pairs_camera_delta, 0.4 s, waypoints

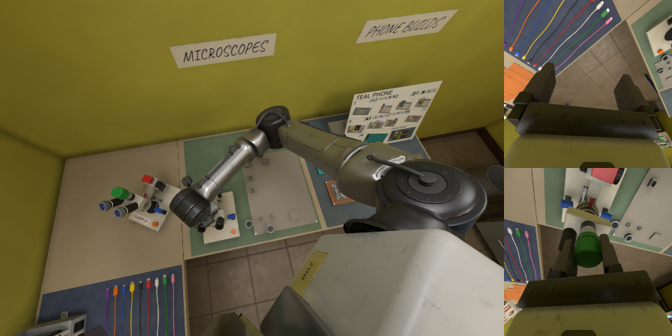R -151 152 611, 0 32 95, 78 -59 20, 37. L -367 404 384, 0 36 93, 64 -71 28, 94. Base. Head -50 69. Camera 1646, 0 -36 -93

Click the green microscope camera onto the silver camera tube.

R: position x=+1 y=-1 z=+0 rotation rx=+0.1 ry=-0.3 rz=+0.2 grip=-37 | L: position x=+0 y=+0 z=-1 | head pan=+0.1 tilt=+0.0
